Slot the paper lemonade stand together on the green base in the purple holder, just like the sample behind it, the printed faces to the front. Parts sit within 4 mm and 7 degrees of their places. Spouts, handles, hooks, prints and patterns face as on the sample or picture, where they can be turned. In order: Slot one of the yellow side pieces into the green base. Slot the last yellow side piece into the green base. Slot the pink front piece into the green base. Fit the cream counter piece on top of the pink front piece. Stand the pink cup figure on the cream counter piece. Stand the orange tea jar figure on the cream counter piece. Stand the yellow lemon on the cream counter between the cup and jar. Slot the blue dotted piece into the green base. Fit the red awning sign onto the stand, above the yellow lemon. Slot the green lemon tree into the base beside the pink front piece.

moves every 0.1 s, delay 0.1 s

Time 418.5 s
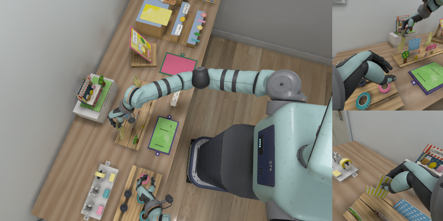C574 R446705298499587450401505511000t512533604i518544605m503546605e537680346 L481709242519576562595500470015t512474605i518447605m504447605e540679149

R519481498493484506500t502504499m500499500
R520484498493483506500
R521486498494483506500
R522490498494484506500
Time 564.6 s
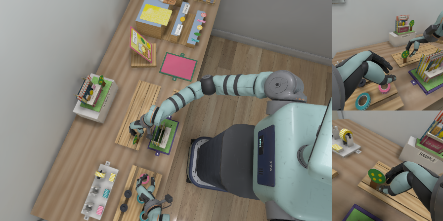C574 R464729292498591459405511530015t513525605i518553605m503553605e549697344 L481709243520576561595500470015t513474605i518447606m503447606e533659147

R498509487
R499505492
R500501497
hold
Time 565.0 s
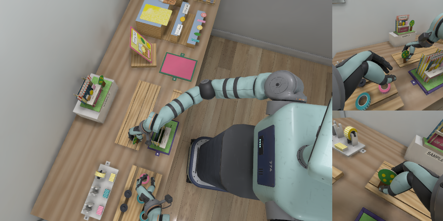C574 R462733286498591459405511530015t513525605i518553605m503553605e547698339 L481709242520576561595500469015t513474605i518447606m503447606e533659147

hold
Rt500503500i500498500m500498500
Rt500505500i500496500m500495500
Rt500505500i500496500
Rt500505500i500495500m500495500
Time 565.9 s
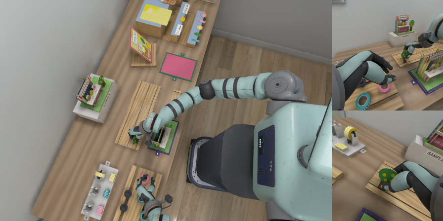C574 R462734285498591459405511530000t513533605i518546606m503545606e547698339 L481709243520576561595500469015t513474605i518447606m503447606e533659147

R500488501t500504498i500498499m500500499
R500485501
R500485501t500505498i499497499m500497499
R500490501t500505499
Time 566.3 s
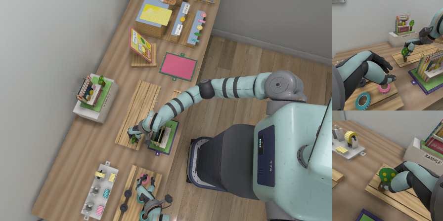C574 R462729286498591459405511530000t513533604i518545605m503546605e546697339 L481709243520576561595500469015t513474605i518447606m503447606e533659147

hold
hold
hold
hold
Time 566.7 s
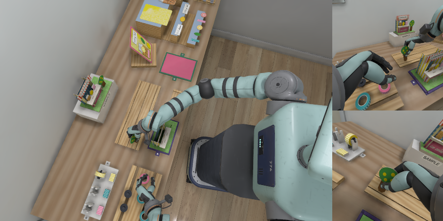C574 R462728286498591459405511530000t513534605i517545605m503544605e546696339 L481709243520576561595500469015t513474605i518447606m503447606e533659147

hold
hold
R502498501
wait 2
R504495504
R508490508
R514485516500500502500e507500519
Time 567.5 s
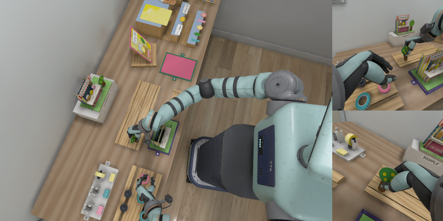C574 R462727286498591459405511530000t513534605i517545605m503544605e546697340 L481709242520576561595500469015t513474605i518447606m503447606e533659147

R519481524500499504500
R524480531500498508500
R527481536499498512500
R529485537499498515500i500496499m501499500
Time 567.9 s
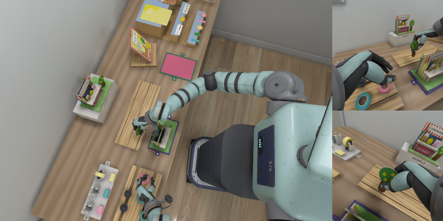C574 R469720296492591459404504529000t513534605i517545605m503544605e553698352 L481709242520576561595500469015t513474605i518447606m503447606e533659147

R531489535499498516500
R534494531499497516500
R536499525499497516500
R538504517499498517500
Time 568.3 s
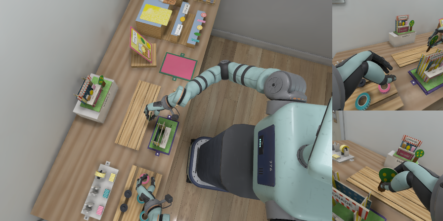C574 R482715311472586457405482526000t513533605i517545606m504545606e574702367 L481709243520576561595500469015t513474605i518447606m503447606e533659147

R541510508499498517500
R542516498499497517500
R540521489499497516500
R534523483500498514500
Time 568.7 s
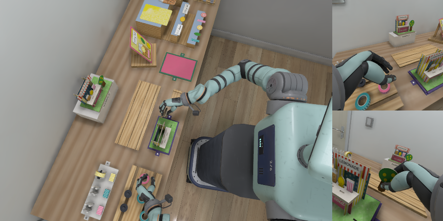C574 R496718315455578455411462524000t513533605i517545606m504545606e602708369 L481709243520576561595500469015t513474605i518447606m503447606e533659147

R526522480500498512500
R517517484499499508500
R509512491499499504500
R504506497
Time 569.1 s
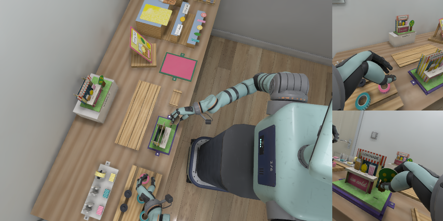C574 R510728307442566453420444521000t513533605i517545606m504545606e620715355 L481709243520576561595500469015t513474605i518447606m503447606e532659147

hold
hold
R501498500
hold
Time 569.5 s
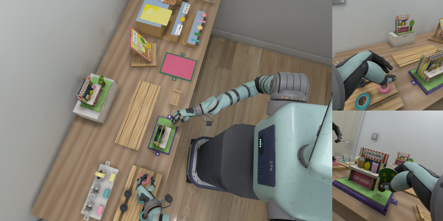C574 R510730307441566453420443521000t513533605i517545606m504545606e622716354 L481709243520576561595500469015t513474605i518447606m503447606e532659147

hold
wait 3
R501500499500502500500
R501502499499504499500
R501503500498505498500
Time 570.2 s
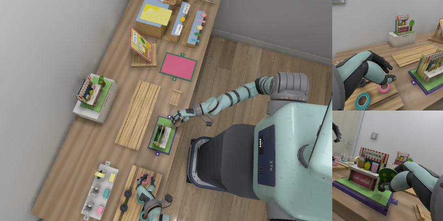C574 R510730306441566454420444523000t513533605i517545606m504545606e622716352 L481709243520577561595500469015t513474605i518447606m503447606e532659147

R501503500499504498500
R502502500
R503501500500501500500
R503500499
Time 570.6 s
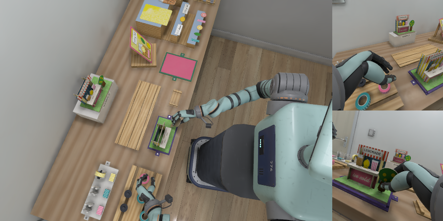C574 R511732306440566455420446527000t513533605i517545606m504545606e624718348 L481709243520576561595500469015t513474605i518447606m503447606e532659147

R503500499499500499500
R500498501498500493500
R496496502496500488500
R494496503495500485500e475493526
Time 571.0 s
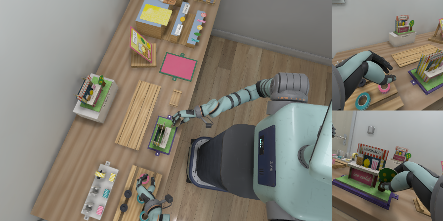C574 R511732306444569454417452529000t513533605i517545606m504545606e623718349 L481709243520576561595500470015t513474605i518447606m503447606e532659147

R494496503495500485500
R494496503496500485500
R494497502498500484500
R495497501499500484500
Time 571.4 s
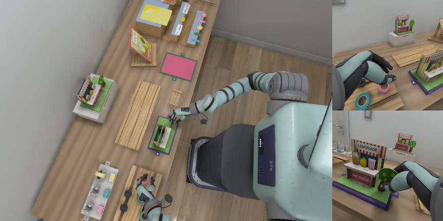C574 R509731307459576449409472531000t513533605i517545606m504545606e612715358 L481709243520576561595500469015t513474605i518447606m503447606e532659147

R495497500501500486500
R495498499503500489500
R497498499504500493500
R499498498506500496500
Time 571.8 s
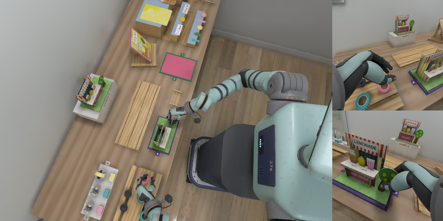C574 R506731307477584451405492531000t513533605i517545606m504545606e601714361 L481709243520576561595500470015t513474605i518447606m503447606e533659147

R500499496507500498500
R500500496508500499500
R500500497508500499500
R500499498505500499500
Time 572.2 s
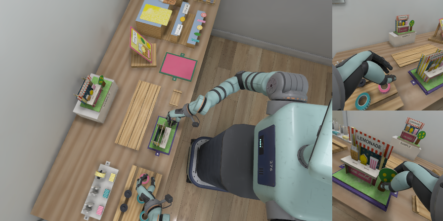C574 R506732306480590461405492530000t513533605i517545606m504545606e596715359 L481709243520576561595500470015t513474605i518447606m503447606e533659147

hold
hold
R501498500
hold
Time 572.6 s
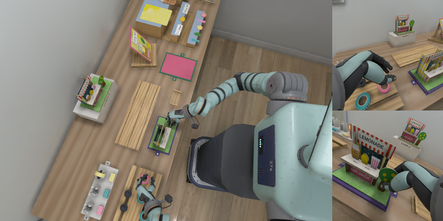C574 R506732306481591463405492530000t513533605i517545606m504545606e594715357 L481709243520576561595500469015t513474605i518447606m503447606e533659147

R501499500
hold
R501500501
R501500501t501504499i500498499
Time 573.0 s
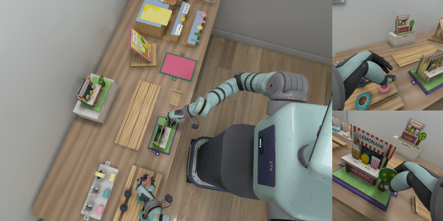C574 R506732306481591463405492530000t513533605i517545606m504545606e594715357 L481709243520576561595500469015t513474605i518447606m503447606e533659147

Rt500501500i500499500m500499500
R501499500499500500500t500499500i500501500m500501500
Rt500499500i500501500m500502500
Rt500498500i500502500m500503500
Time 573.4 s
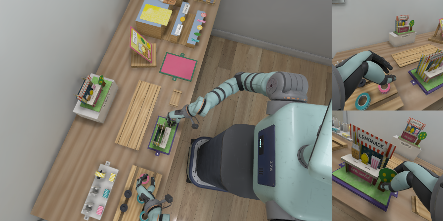C574 R506732306481591462405492530001t513532605i518546606m504546606e595715357 L481709243520576561595500469015t513474605i518447606m503447606e533659147

Rt500497500i500503500m500503500
Rt500495500i500506500m500505500
Rt500494500i500506500m500506500
hold
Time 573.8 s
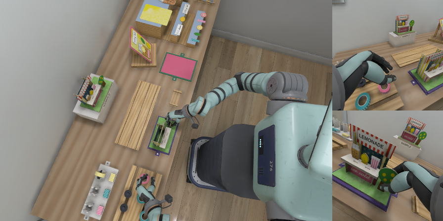C574 R506732306481591462405492530009t513529605i518550606m504550606e595715358 L481709243520576561595500469015t513474605i518447606m503447606e533659147

hold
hold
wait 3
R503496505
R504492511e502494511
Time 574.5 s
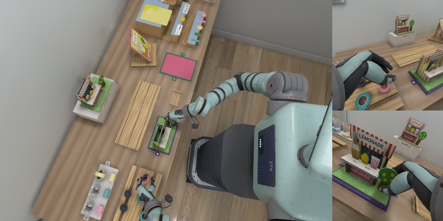C574 R506732306481591462405492530016t513525605i518553606m504554606e595715358 L481709243520576561595500469015t513474605i518447606m503447606e533659147

R506488516e504491516
R507485520e507489518
R507484524499500501500e509487520
R506483527496500500500e510483523
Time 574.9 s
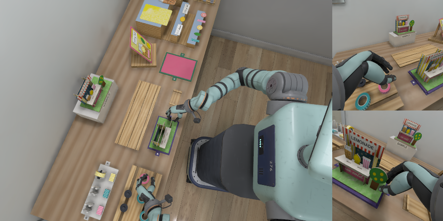C574 R508728312481591462405492530016t513525605i518553606m504554606e597712364 L481709243520576561595500469015t513474605i518447606m503447606e533659147

R504478531491500500500
R502473536487499501500
R503472535485499501500
R504473529487500500500
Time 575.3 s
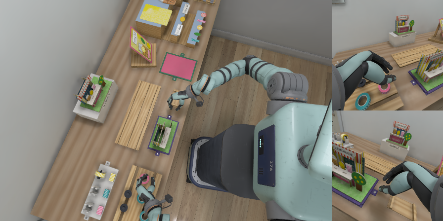C574 R509719326480585451405496530016t513525605i518553606m504554606e603702376 L481709243520576561595500469015t513474605i518447606m503447606e533659147

R503479520491500500500
R502486511495500501500
R501493505
R501497501
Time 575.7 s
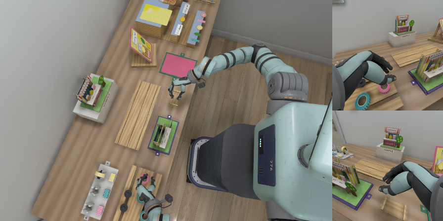C574 R510709335480577439405499530016t513525605i518553606m504554606e608692383 L481709243520577561595500469015t513474605i518447606m503447606e533659147

R501499500500500500500
hold
hold
hold
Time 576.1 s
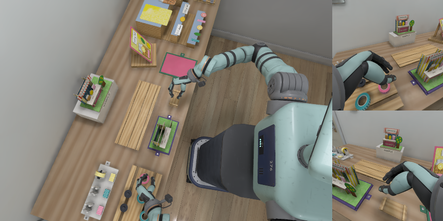C574 R510709335480577439405500531016t513525605i518553606m504554606e609692383 L481709243520576561595500469015t513474605i518447606m503447606e533659147

hold
hold
hold
hold
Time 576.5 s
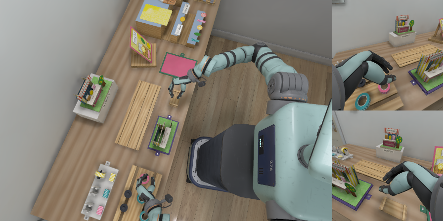C574 R510709335480577439405500531016t513525605i518553606m504554606e609692383 L481709243520577561595500469015t513474605i518447606m503447606e533659147

done
